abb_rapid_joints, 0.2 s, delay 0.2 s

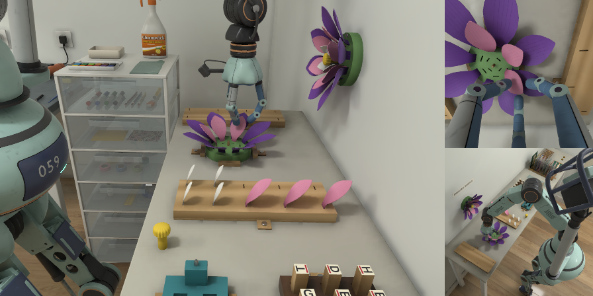R joints -28 36 103 -7 34 -33, 434 237 73, 2 0 -100, 39 92 1, 28, tips 0 -22 146, 19 11 147, -19 11 146. Torso joints 290. Base. Camera 481 -534 365, -10 89 -44, 99 13 3
MoveAbsJ [-27.9,36.5,102.7,-6.8,33.9,-33.5], vmax, fine, tool0;
g_MoveTo 28.2;
Set_thumb [0.0,-22.1,146.3];
Set_index [19.0,11.0,146.6];
Set_middle [-19.4,11.0,146.5];
Set_torso [290.0];
Set_base [0.0,0.0,0.0];

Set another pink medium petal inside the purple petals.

MoveAbsJ [-26.4,32.7,102.8,-5.5,37.4,-32.3], vmax, fine, tool0;
g_MoveTo 31.6;
Set_thumb [0.0,-24.1,146.3];
Set_index [21.0,12.0,146.6];
Set_middle [-20.4,12.0,146.5];
